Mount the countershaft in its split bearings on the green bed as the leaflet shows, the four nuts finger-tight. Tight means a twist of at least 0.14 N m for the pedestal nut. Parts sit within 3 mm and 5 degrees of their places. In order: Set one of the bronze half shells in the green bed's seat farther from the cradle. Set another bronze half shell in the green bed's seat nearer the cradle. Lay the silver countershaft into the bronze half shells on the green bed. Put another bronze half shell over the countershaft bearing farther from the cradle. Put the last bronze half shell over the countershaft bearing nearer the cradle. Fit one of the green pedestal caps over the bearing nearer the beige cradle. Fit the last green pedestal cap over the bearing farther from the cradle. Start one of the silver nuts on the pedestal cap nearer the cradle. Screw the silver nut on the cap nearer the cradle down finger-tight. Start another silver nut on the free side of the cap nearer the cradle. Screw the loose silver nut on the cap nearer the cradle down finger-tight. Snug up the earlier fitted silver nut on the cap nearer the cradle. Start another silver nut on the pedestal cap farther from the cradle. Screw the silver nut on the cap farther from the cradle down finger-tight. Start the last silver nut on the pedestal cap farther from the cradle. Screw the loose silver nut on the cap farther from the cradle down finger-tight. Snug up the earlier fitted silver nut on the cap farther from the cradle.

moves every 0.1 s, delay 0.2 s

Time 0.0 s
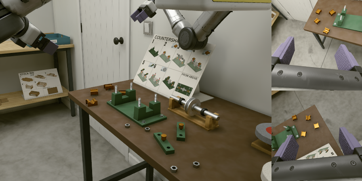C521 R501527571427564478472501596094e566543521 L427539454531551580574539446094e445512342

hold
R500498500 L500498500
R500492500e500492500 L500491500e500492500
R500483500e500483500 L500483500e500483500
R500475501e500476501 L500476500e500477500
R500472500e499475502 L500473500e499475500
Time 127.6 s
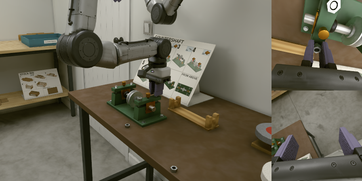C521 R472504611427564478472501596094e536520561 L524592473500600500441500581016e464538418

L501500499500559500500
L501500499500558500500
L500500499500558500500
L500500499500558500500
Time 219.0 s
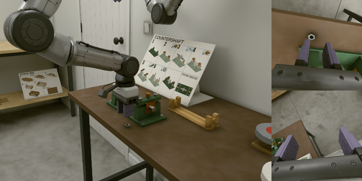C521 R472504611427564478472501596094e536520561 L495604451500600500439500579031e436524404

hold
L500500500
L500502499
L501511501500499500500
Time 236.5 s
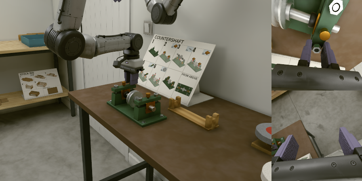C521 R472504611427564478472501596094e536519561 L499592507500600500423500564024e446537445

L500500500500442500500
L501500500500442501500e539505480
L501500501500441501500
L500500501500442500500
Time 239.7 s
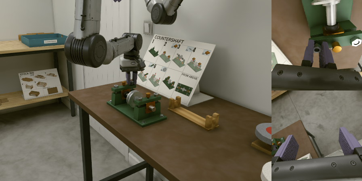C521 R472504612427564478472501596094e536520561 L499592507500600500401500486016e466541433

L500500499500558500500
L500500500500558500500
L500500500500558500500
L500500500500559500500
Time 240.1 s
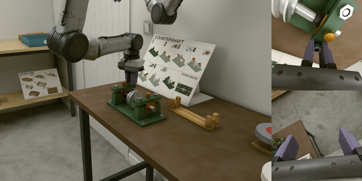C521 R472504612427564478472501596094e536520561 L499592507500600500423500564016e449538442

L499500500500559500500
L499500500500558500500
L499500500500558500500
L499500500500559500500
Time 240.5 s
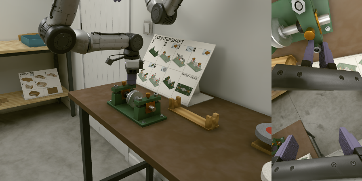C521 R472504612427564478472501596094e536520561 L499592507500600500496500600016e438533454

L499500500500559500500
L499500500500558500500
L500500500500558500500
L500500500500558500500
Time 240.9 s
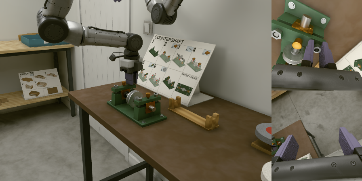C521 R472504612427564478472501596094e536520561 L499592507500600500572500570016e430526468

L500500501500559500500
L500500501501559500500
L500500501501559500500
L500500501500558500500
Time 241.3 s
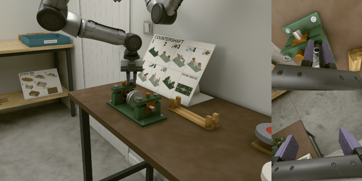C521 R472504612427564478472501596094e536520561 L499592507500600500600500493016e426517482

L500500501500559500500
L500500500500555500510
L500500500500536500508
hold
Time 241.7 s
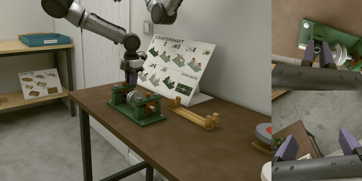C521 R472504612427564478472501596094e536520561 L498592507500600500562500422016e427507498

L501499501501502500500
L503499501
hold
hold
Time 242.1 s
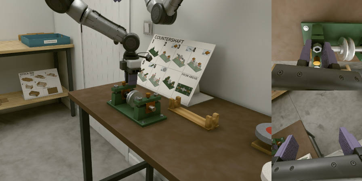C521 R472504611427564478472501596094e536520561 L498592507500600500544500410024e429502503

hold
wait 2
L501500500500477500500
L501500500500454500500
L499500499500442500500
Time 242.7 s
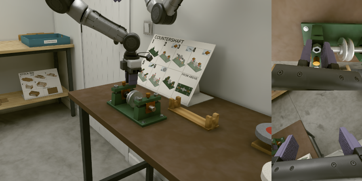C521 R472504611427564478472501596094e536520561 L498592507500600500544500410024e430502504

L499500500500441500500
L500500500500441500500
L500501500500442500500
L500501500501442500500
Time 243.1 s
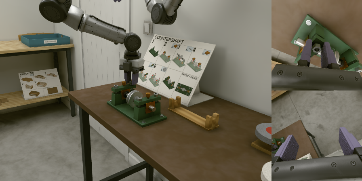C521 R472504612427564478472501596094e536520561 L499592507500600500593500463024e426512491

L500500500501442500500
L500500500500442500500
L500500500500442500500
L500500500500441500500
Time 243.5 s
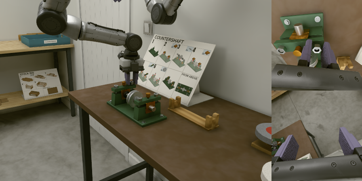C521 R472504611427564478472501596094e536520561 L499592507500600500590500544024e427521476

L500500500500441500500
L500500500500442500500
L500501500500442501500
L500501500500442501500
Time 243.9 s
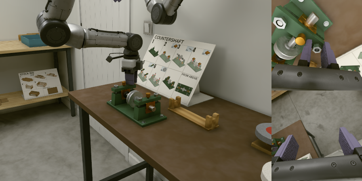C521 R472504611427564478472501596094e536520561 L498592507501600499527500596024e433529461

L501500500500442500500
L501500500501442500500
L500500500501441500500
L500500500500441500500
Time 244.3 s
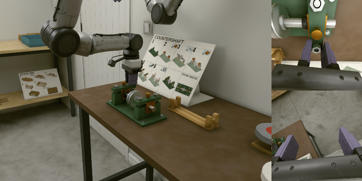C521 R472504612427564478472501596094e536520561 L498592507500600499447501585024e443536449

L500500500500442500500
L501500500500442501500
L501500500500442501500
L501500500500442500500
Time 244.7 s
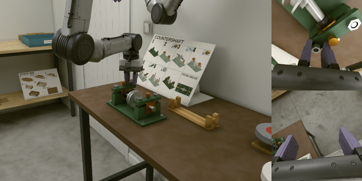C521 R472504611427564478472501596094e536520561 L498592507501600500401501516024e457540437

L500500500500442500500e543500484
L500500500500442500500
L500499501500442501500
L501499500500442501500
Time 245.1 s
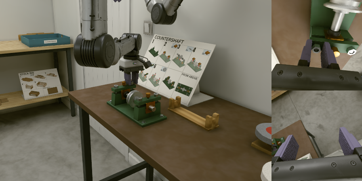C521 R472504611427564478472501596094e536520561 L499592507501600500422500438024e475541429

L501500500500442501500e549490495
L500500500501442500500
L500500501501445500500
L500500500500465501500
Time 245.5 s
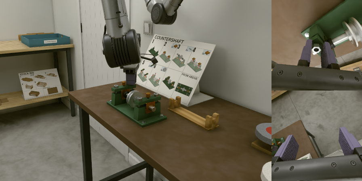C521 R472504611427564478472501596094e536520561 L499592507500600500494500400024e496538426

L500500501500487501500
hold
L501499500500500500476
L501499500
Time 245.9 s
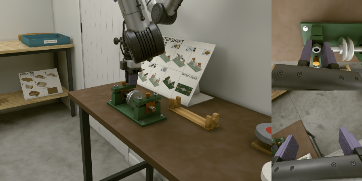C521 R472504611427564478472501596094e536520561 L498592507500600500544500410024e509534427

hold
hold
hold
hold
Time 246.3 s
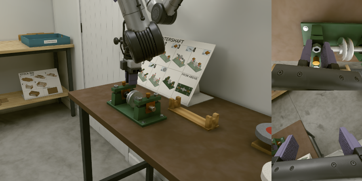C521 R472504611427564478472501596094e536520561 L498592507500600500545500410020e509534427

L500500500500504500500
L500500500500523500500e476508497
L500500500500545500500
L500500500500557500500
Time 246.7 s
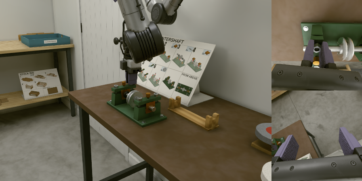C521 R472504611427564478472501596094e536520561 L498592507500600500543500410016e509534427

L500500500500559500500
L500500500500558500500e447509507
L500500500500558500500
L500500500500559500500
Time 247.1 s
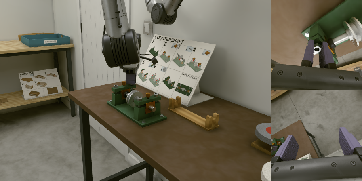C521 R472504612427564478472501596094e536520561 L498592507500600500473500404016e491539426

L500500500500559500500
L500500499500558500500
L500500499500558500500e455497522
L500500499500558500500
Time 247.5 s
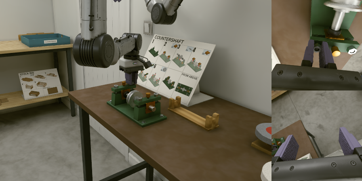C521 R472504612427564478472501596094e536520561 L499592508500600500410500456016e470541431

L500500499500559500500
L499500499500559500500
L499500499500558500500
L499500499500558501500
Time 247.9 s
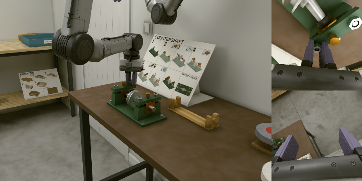C521 R472504612427564478472501596094e536520561 L499592507500600500407500537016e453539440

L499500499500558501500
L499500500500558501500
L499500500500559501500
L499500500500559500500
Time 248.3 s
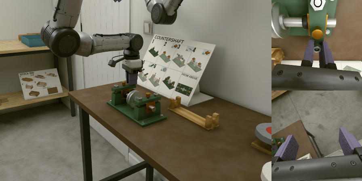C521 R472504612427564478472501596094e536520561 L499592507500600500465500594016e440534451

L499500500500559500500
L499500500500558501500
L499500501500558501500
L499500501500559500500
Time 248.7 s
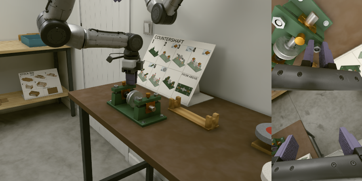C521 R472504612427564478472501596094e536520561 L499592507501600500547500588016e431528464

L499500501500559500500
L499500501501558500500
L500500501501558500500
L500500501500559500500
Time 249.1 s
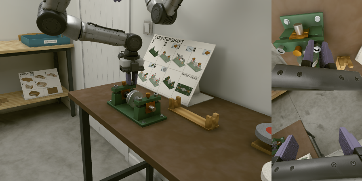C521 R472504611427564478472501596094e536520561 L499592507500600499597500525016e427519479

L500500501500559500500
L500500501501559500500
L500500501501555500510
L500500501500535500508
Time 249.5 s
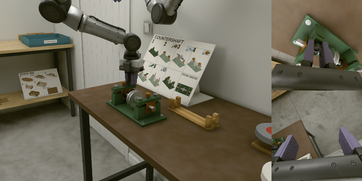C521 R472504612427564478472501596094e536520561 L498592507500600500583500445016e427509494

L500500501500514500500
hold
hold
hold
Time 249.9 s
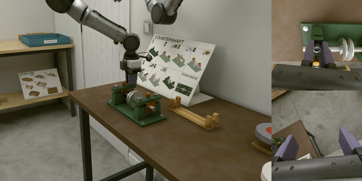C521 R472504611427564478472501596094e536520561 L498592507500600500544500410016e429502504

hold
hold
L501500500
hold
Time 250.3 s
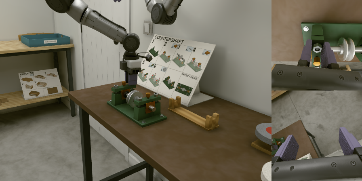C521 R472504611427564478472501596094e536520561 L498592507500600500544500410024e429502504

L501500500500487500500
L501500500500465500500
L500500499500448500500
L499500499500443500500
L500500500500442500500
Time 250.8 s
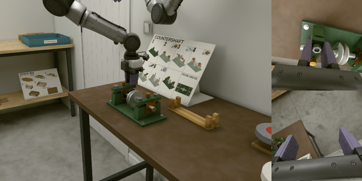C521 R472504612427564478472501596094e536520561 L499592507500600500570500429024e428505500

L500501500500442500500
L500501500500441501500
L500500500500441501500
L500500500501442500500
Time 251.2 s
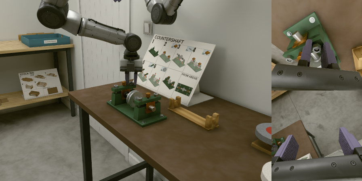C521 R472504612427564478472501596094e536520561 L499592507500600500600500504024e426515485

L500500500501442500500
L500500500500442500500
L501500500500442500500
L500501500500442500500
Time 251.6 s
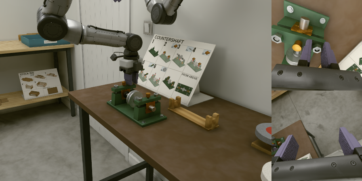C521 R472504611427564478472501596094e536520561 L498592507500600500564500577024e429524470

L500501500500441500500
L500500500500441501500
L500500500500442501500
L501500500501442500500
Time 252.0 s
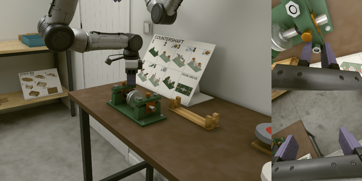C521 R472504611427564478472501596094e536520561 L498592507501600499485501599024e436532457

L500500500501442500500
L501500500500442500500
L500500501500442500500
L500500500500441500500
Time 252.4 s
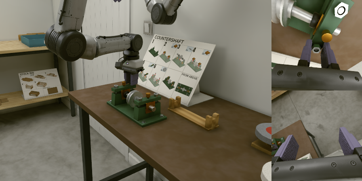C521 R472504611427564478472501596094e536520561 L498592507501600500417500556024e447537444

L500500500500442501500
L501500500500442501500
L501500500500442500500
L500500500500442500500e544499484
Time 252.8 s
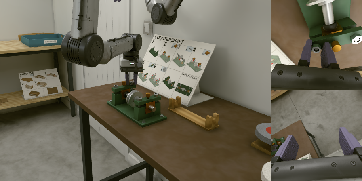C521 R472504611427564478472501596094e536520561 L498592507500600500403500475024e463540434

L500500500500442501500
L500500501500442501500
L501500500500442500500e549491493
L500500500500442501500
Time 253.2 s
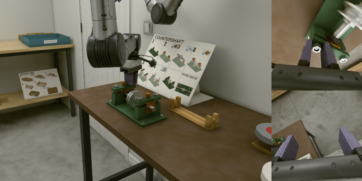C521 R472504612427564478472501596094e536520561 L498592507500600500454500411024e482540428

L500500500500442501500
L501500500500454501500
L500499500501476500500e518494501
hold
